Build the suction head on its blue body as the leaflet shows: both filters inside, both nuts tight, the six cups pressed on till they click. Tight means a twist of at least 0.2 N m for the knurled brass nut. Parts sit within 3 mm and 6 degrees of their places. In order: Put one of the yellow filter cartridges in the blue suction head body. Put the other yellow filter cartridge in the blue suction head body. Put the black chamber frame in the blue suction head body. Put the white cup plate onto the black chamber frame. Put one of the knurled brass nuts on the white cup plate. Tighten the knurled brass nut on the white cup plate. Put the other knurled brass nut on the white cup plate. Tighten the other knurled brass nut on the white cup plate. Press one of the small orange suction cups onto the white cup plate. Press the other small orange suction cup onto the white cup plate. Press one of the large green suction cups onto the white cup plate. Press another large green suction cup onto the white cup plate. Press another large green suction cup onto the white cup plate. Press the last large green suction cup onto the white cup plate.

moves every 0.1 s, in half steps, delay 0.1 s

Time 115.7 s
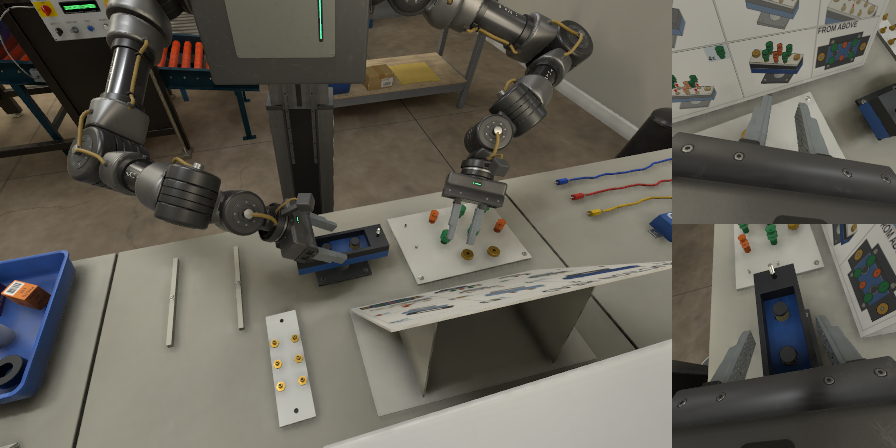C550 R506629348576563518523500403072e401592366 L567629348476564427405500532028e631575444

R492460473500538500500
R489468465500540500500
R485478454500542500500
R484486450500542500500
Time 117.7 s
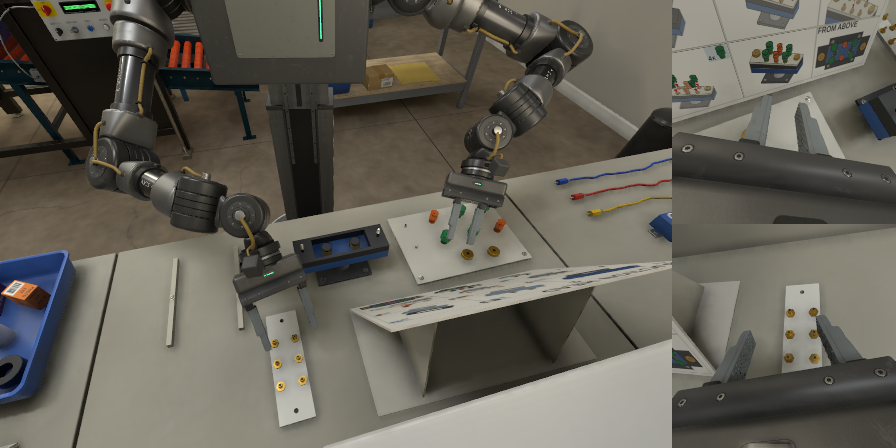C550 R485633299532564430409500459072e400601372 L567629349476564427405500532028e631575444

R484536471499526502500
R491532485500516500500
hold
R498506499
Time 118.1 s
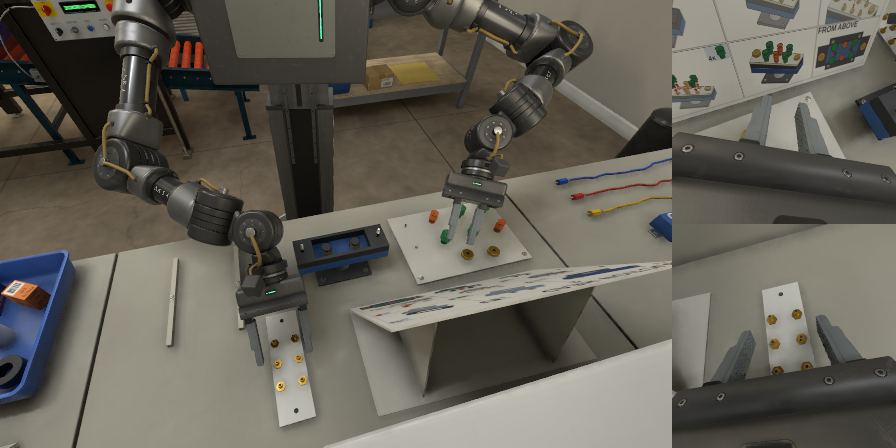C550 R483640294520564426403500474072e404601372 L567629349476564427405500532028e630575444

hold
R500500500
hold
R502506501
R502516501499500502500
R502528501
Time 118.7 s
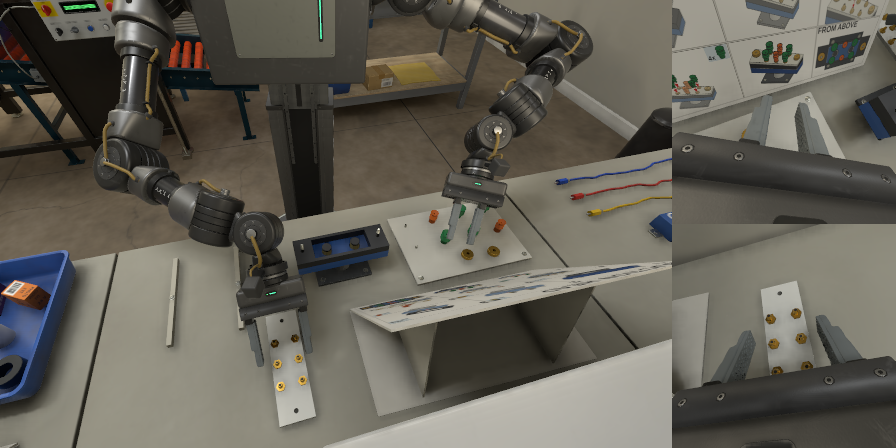C550 R483640294520564426403500474072e404601372 L567629349476564427405500532028e630575444

R502536501
R502534501
R500526500e503510508
R500514500
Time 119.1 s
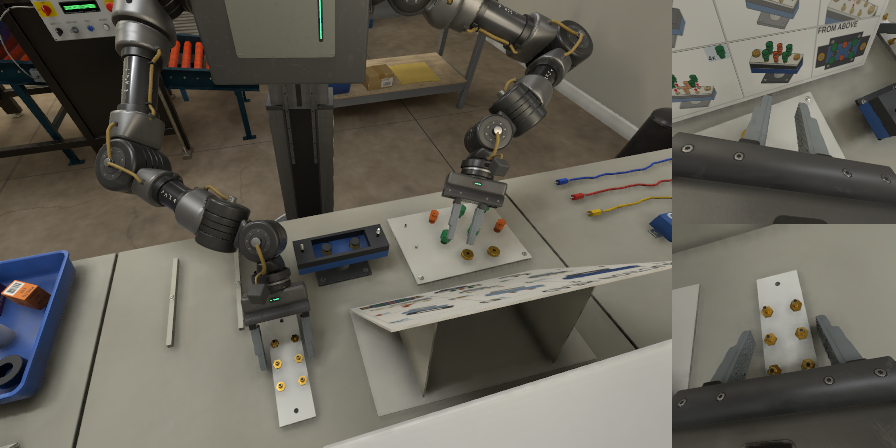C550 R483646294519564426403499474072e405602372 L567629349476564427405500532028e630575444

hold
hold
hold
R500500500500500500460
R500500500500500500460
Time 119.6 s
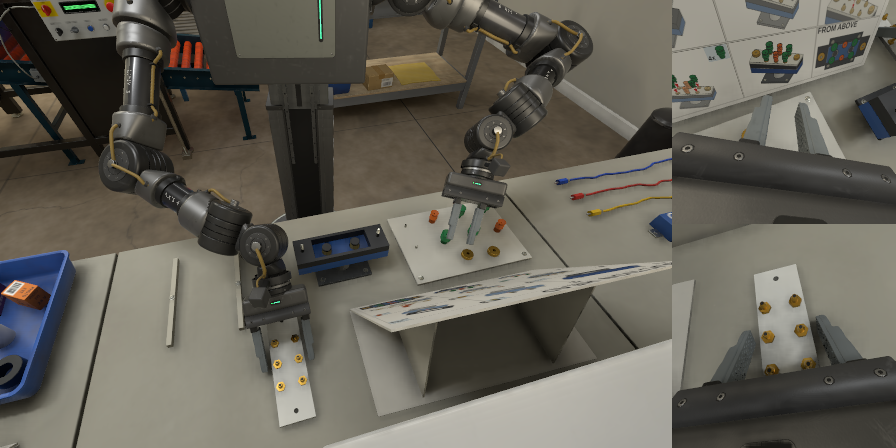C550 R483648294519564426403499474072e406603373 L567629349476564427405500532028e631575444

R499500502500500500460
R499498502498500499490
R500498500498500499490
R500500500500500500490
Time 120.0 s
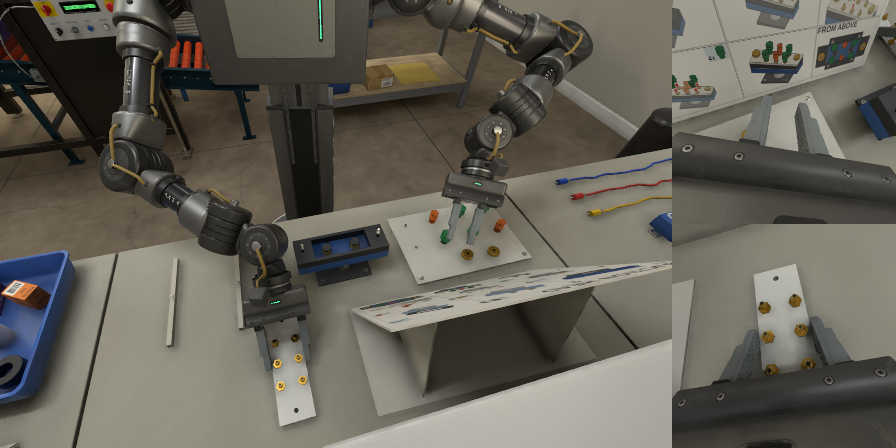C550 R483648295519564426403499474059e406603373 L567629349476564427405500532028e631575444

hold
hold
hold
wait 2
R500482506500496500500
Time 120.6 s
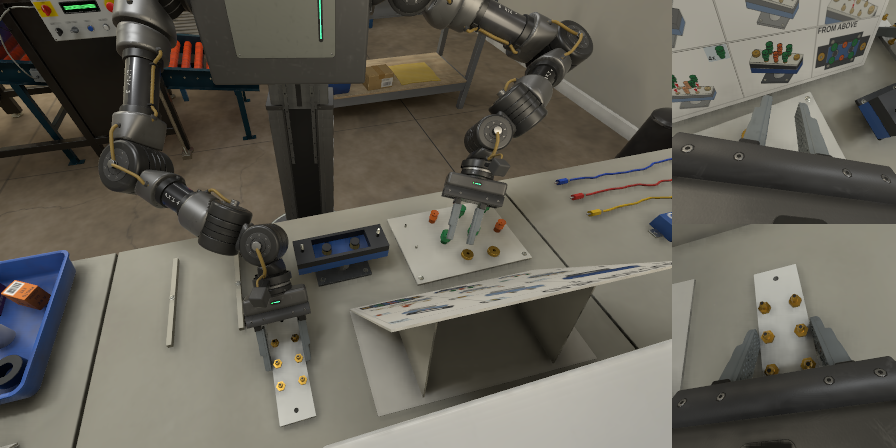C550 R483648295519564426403499474059e406603373 L567629349476564427405500532028e631575444

R498466514500490500500
R495454526498482499500
R493452536500474500500
R495452543500466500500
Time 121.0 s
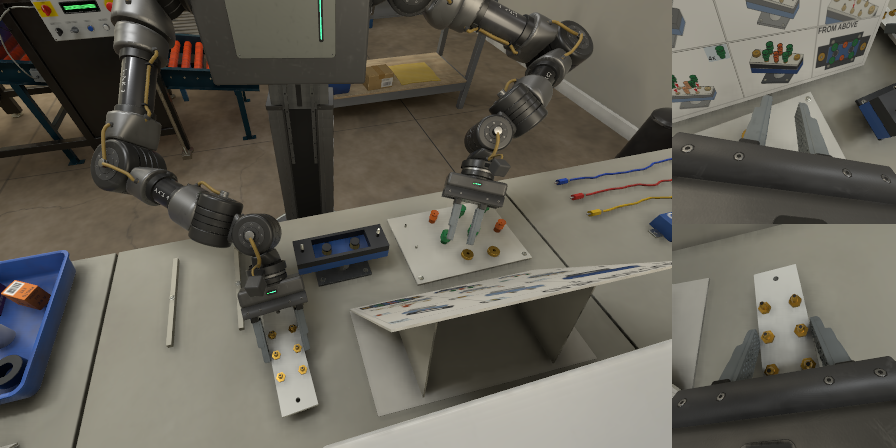C550 R483643298525564428406499466059e402603373 L567629348476564427405500532028e630575444

R497454544501460498500
R494458550500458500500
R493454553500458500500
R495452559500458500500
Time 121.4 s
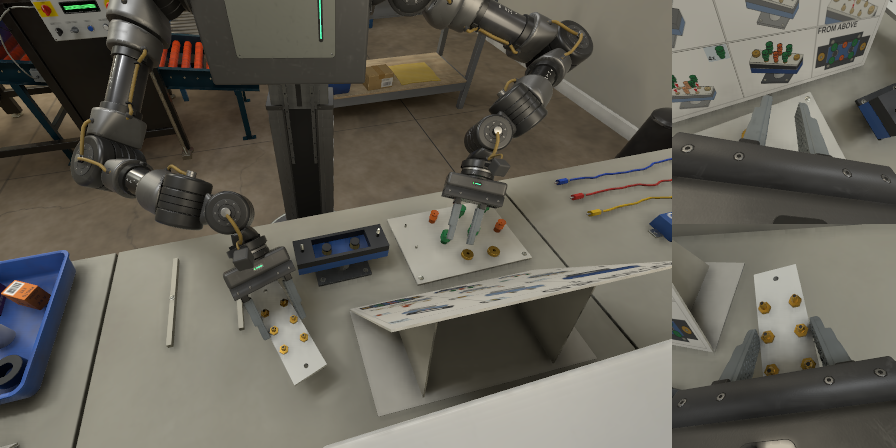C550 R482634307543564436418499443059e392602374 L567629348476564427405500532028e631575444

R496452561501458498500
R497456564502456501500
R499458565502456501500
R502462566502458501500
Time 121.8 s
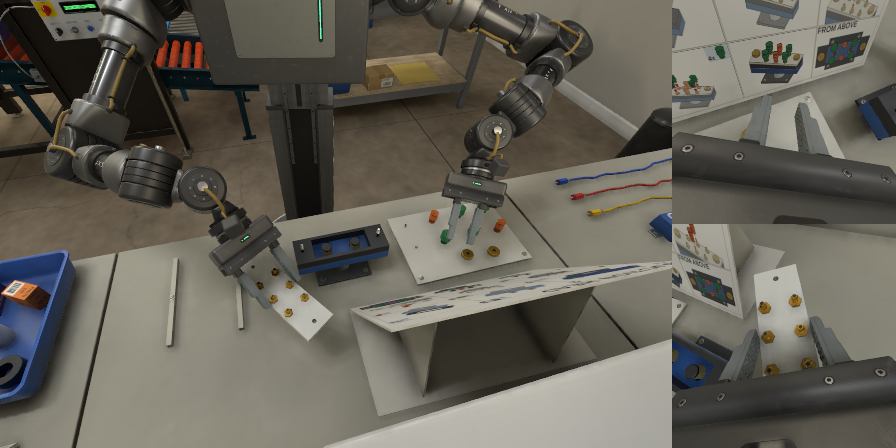C550 R481625319559564451437499423059e383597373 L567629349476564427405500532028e630575444

R507468570501458498500
R510472574500458500500
R516476576500456500500
R519482578500456500500
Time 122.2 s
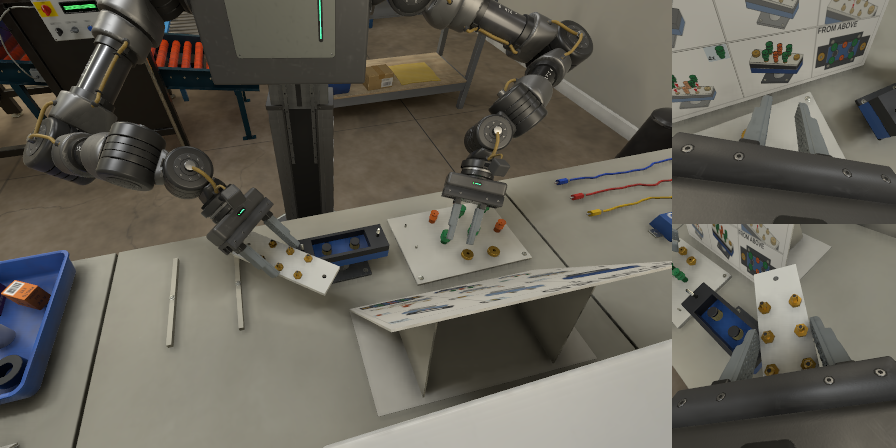C550 R482619332570564469460499408059e378592372 L567629349476564427405500532028e630575444

R523488579501456498500
R525492580501458498500
R527496579502458501500
R525500574502458501500
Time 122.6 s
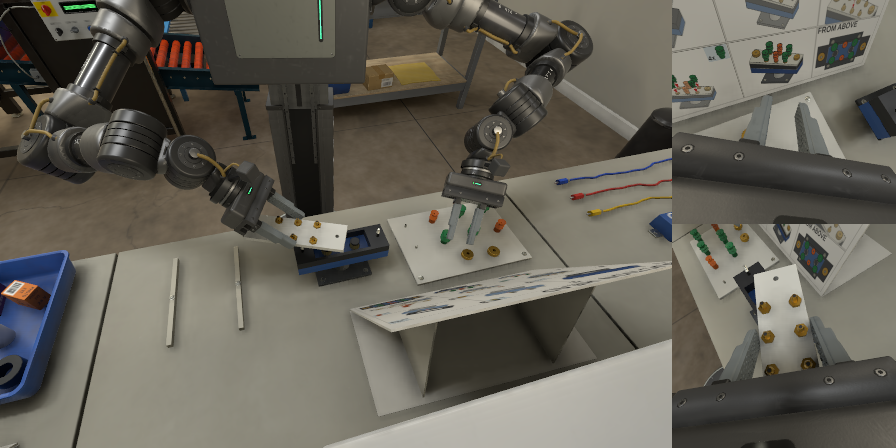C550 R487617348576564490488499401059e378590371 L567629349476564427405500532028e631575444

R524502567500458500500
R522504561501460498500
R518506555500466500500
R514510545500474500500
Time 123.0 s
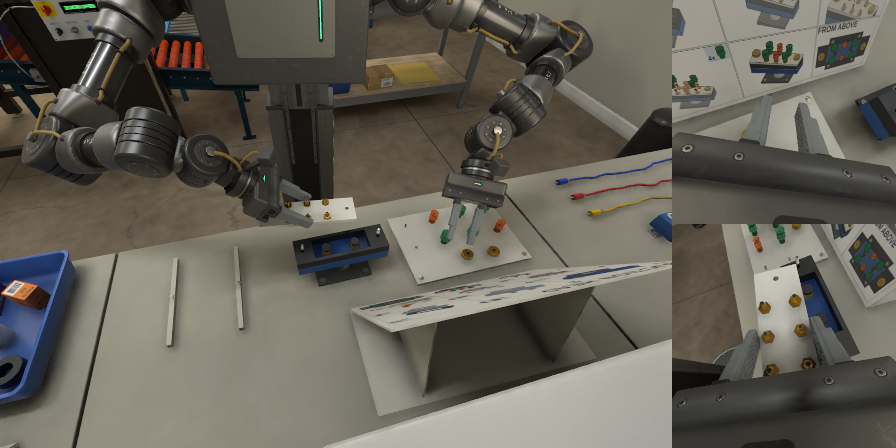C550 R491618360576564511515500401059e382589369 L567629349476564427405500532028e631575444

R512514533500482500500
R506512518
hold
R499498502
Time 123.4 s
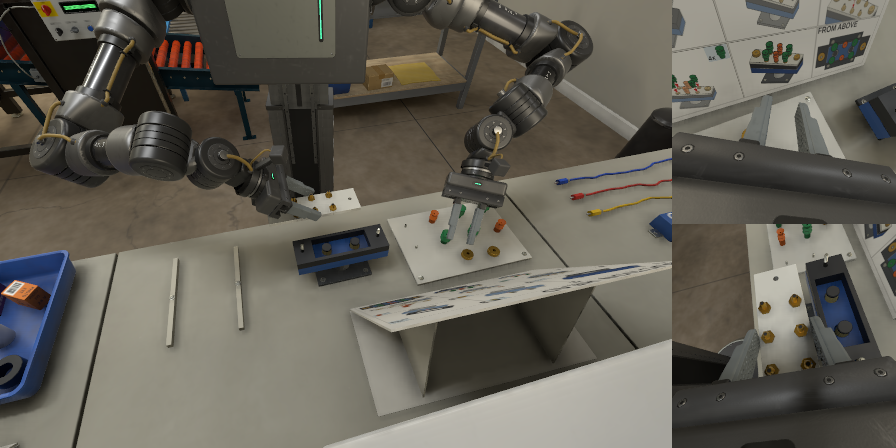C550 R493620366574564519525500403059e385590368 L567629349476564427405500532028e631575444

hold
hold
R510496487
R523494471
R543492451
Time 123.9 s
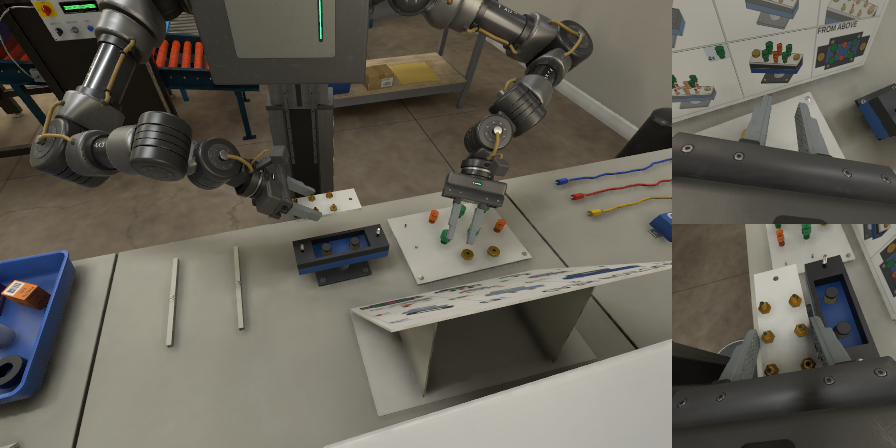C550 R494620365574564519525500403059e386590368 L567629349476564427405500532028e631575444

R555494436
R559496432
R554502438
R534512460
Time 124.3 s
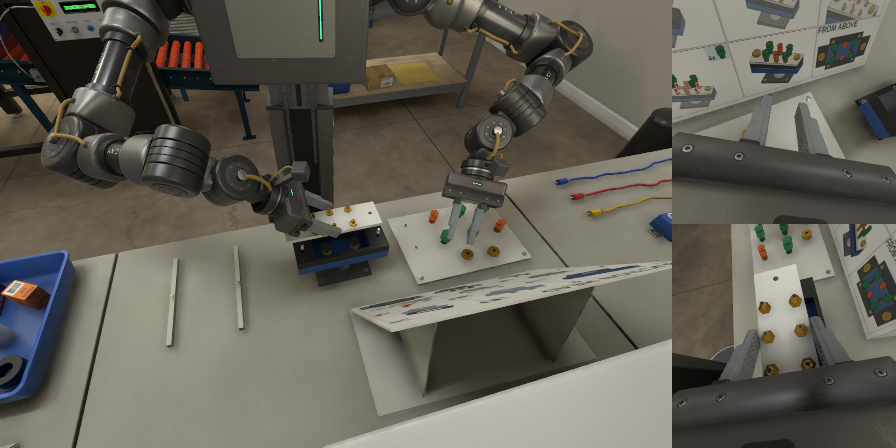C550 R505619353574564520525500403059e396585363 L567629349476564427405500531028e631575444

R514520482
R502516496
hold
hold
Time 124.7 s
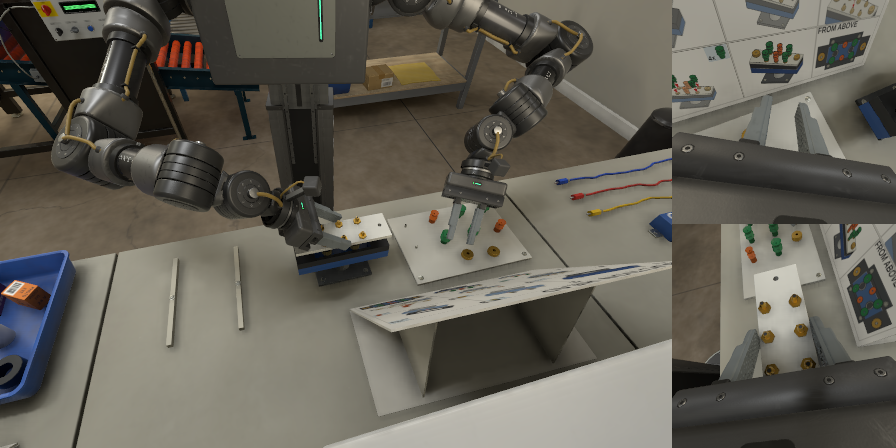C550 R508622349574564519525500403059e402585362 L567629349476564427405500532028e631575444

hold
R498500499
R498502499500498500500
hold
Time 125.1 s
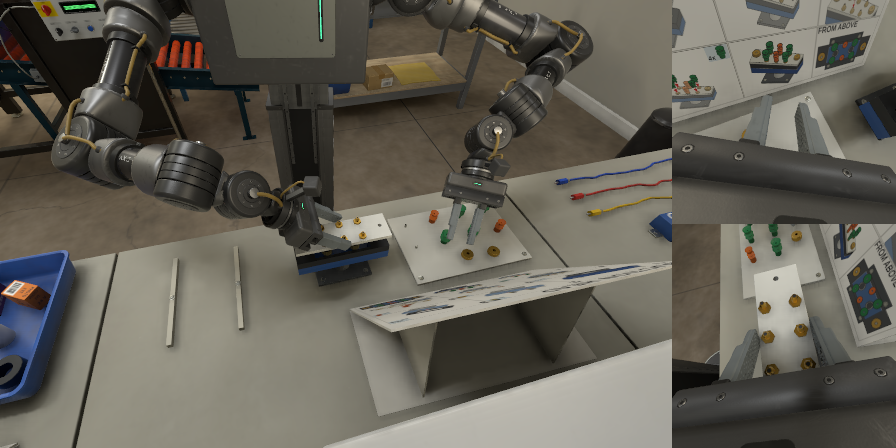C550 R508622349574564519525500403059e402585362 L567629349476564427405500532028e631575444

R497506501
R497508501
R498512499
R500510500
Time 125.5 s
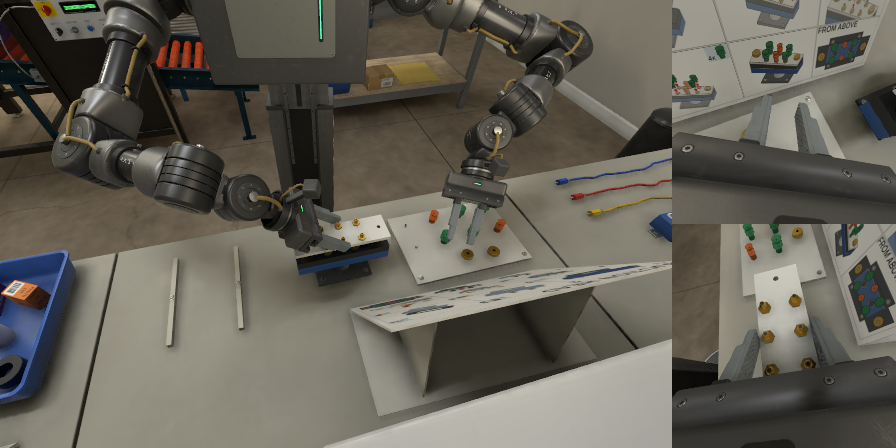C550 R508623349574564520526500403059e402585362 L567629349476564427405500532028e630575444

R500512500
R500510500
R500510500
R499510502
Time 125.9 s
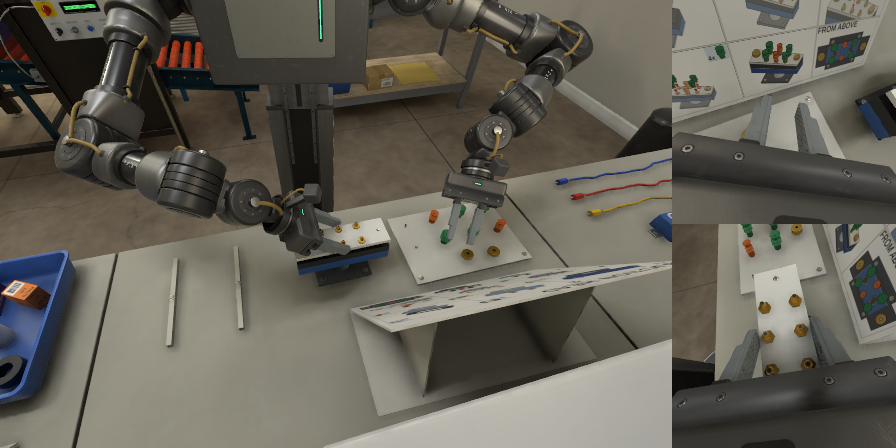C550 R508626349574564520526500403059e402586362 L567629349476564427405500532028e630575444

R499510502
R498510499
R498508499
R500506500
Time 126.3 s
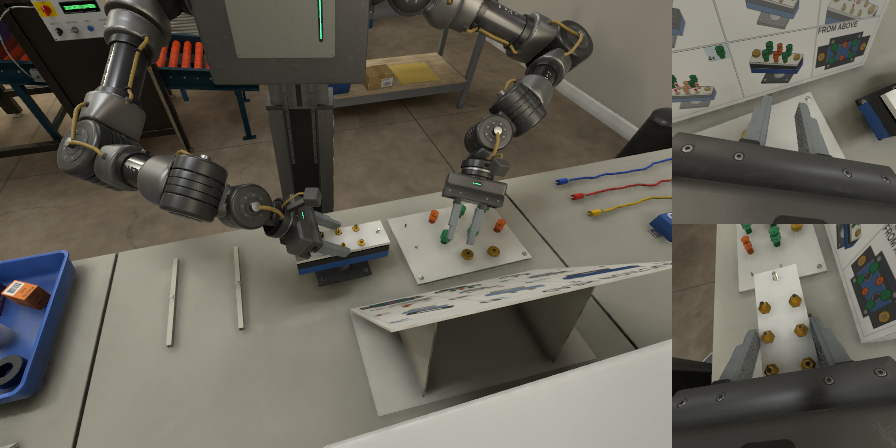C550 R508628349574564520526500403059e402587363 L567629349476564427405500532028e631575444

R500504500
R500504500
R499506502
R497508501
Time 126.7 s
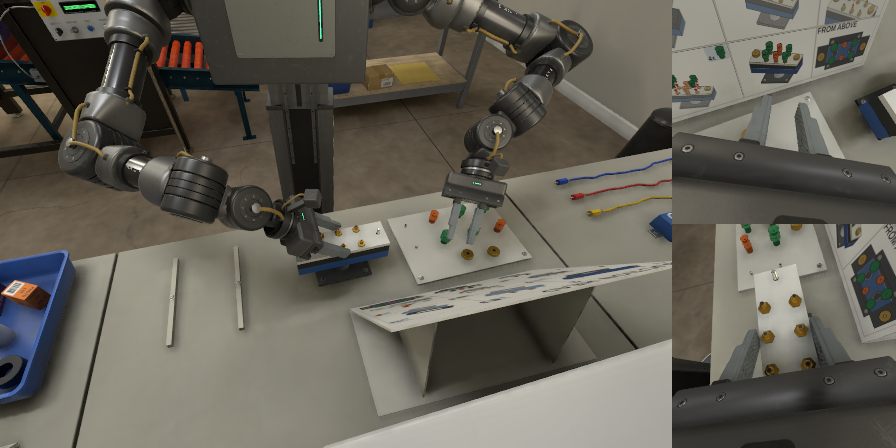C550 R508628349574564519526499403059e402588363 L567629349476564427405500532028e631575444

R497510501
R500500500
hold
hold
R500500500500500500500
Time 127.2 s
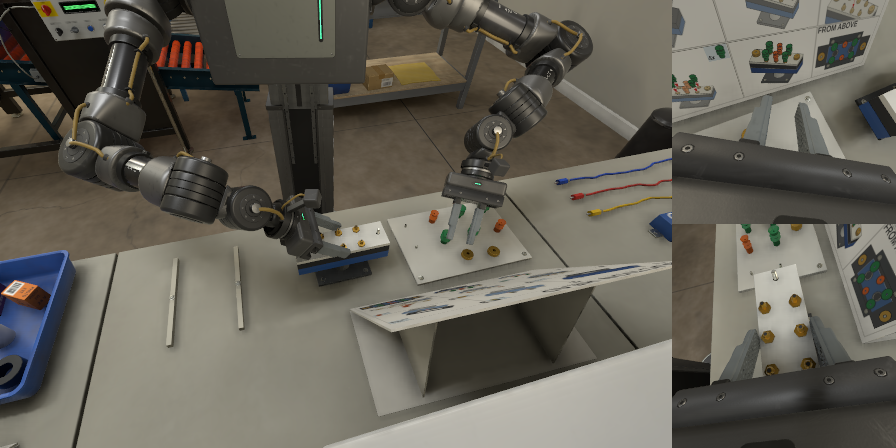C550 R508628349574564520526500403059e402588363 L567629349476564427405500532028e630575444

hold
hold
R500500500502500501513
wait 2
R499500502
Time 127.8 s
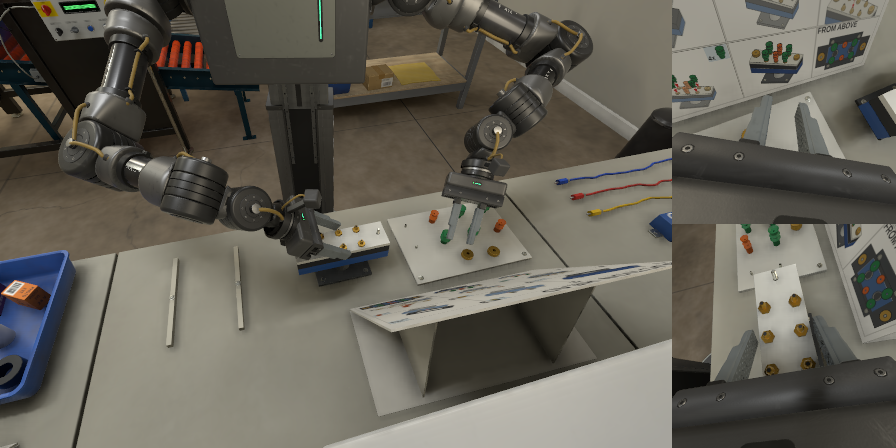C550 R508629349574564520526500403072e402588363 L567629349476564427405500532028e631575444

hold
hold
hold
R492484499500502500500 L502502501504496500510
R483470499500506500500 L504504500511492500500
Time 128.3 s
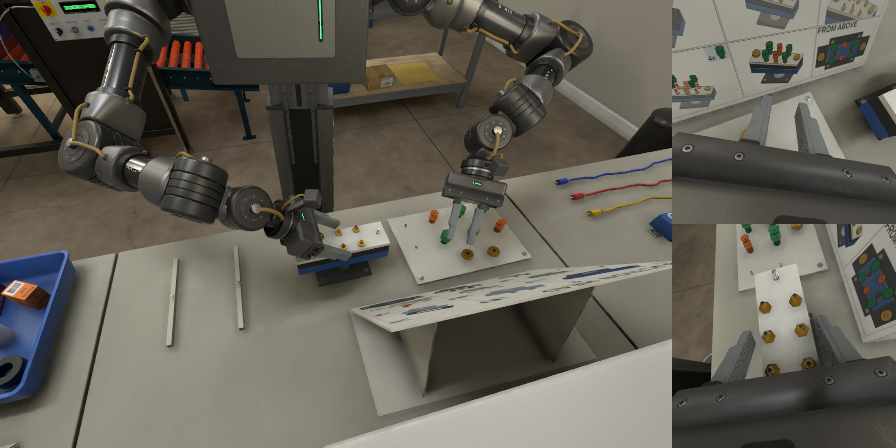C550 R508629349574564520526500403072e402588363 L567629349476564427405500532028e631575444

R458460497500514500500 L508506501519486501500
R434464498500522500500 L512508503525482502500
R413466496500530500500 L514508502529480499500
R402466496500536500500 L516510503531478498500
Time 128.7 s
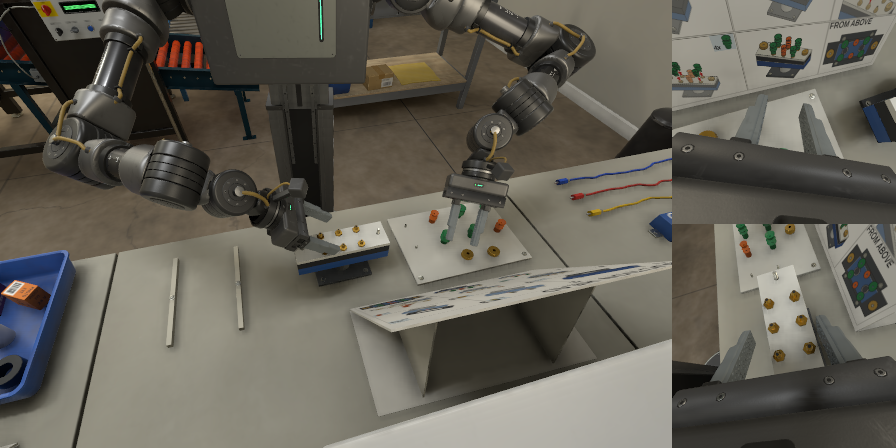C550 R501622349575564513517500402072e394587364 L569630349480571433403496524038e630576439

R394470494500538500500 L516510503532476501500
R387476496500536500500 L516510504534476501500e479500422
R382484496501534498500 L515510506534476501500e479488422
R382494496501532498500 L513510505533476499500e479480422
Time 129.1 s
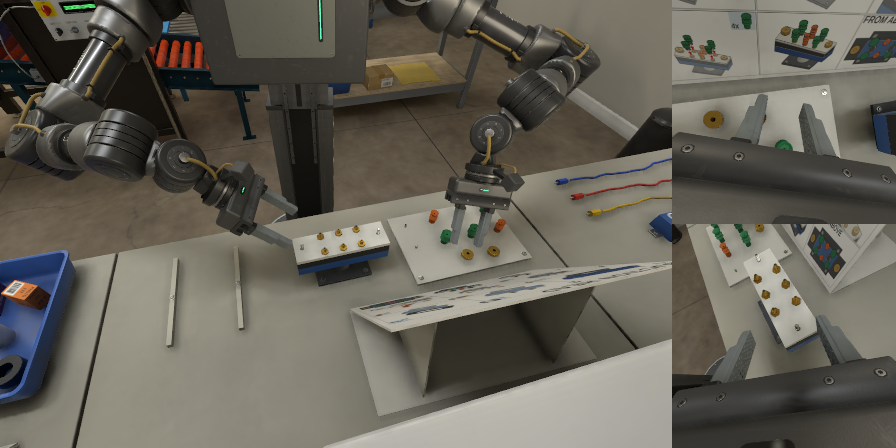C550 R480616348576565494493500400072e372587372 L572632349489584447401492508038e627577426

R382504496500534500500 L511510505533476499500e483472428
R384514497500536500500 L511508505533476499500e485452428
R387520496500538500500 L510508507532476501500e487438434
R385528495502540501500 L512508507532476501500e483434437
